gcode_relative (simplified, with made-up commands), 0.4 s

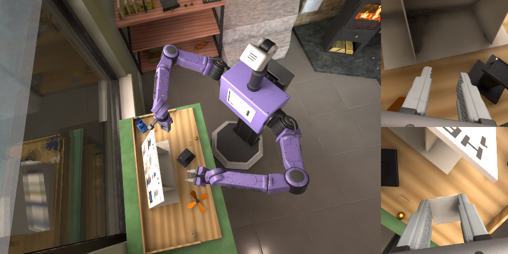R 517 -211 198, 11 3 -99, 34 -94 1, 38. L 589 90 162, 44 -57 -69, -79 -61 0, 36. Base. Camera 634 308 1314, -19 -35 -92, -76 64 -9

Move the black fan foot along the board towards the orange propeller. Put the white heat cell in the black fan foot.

T1 G91 G1 X7.0 Y98.8 Z-32.6 A0.1 B0.1 C-7.3 S27.7
T2 G91 G1 X66.7 Y98.3 Z-10.6 A0.0 B0.0 C26.3 S36.2
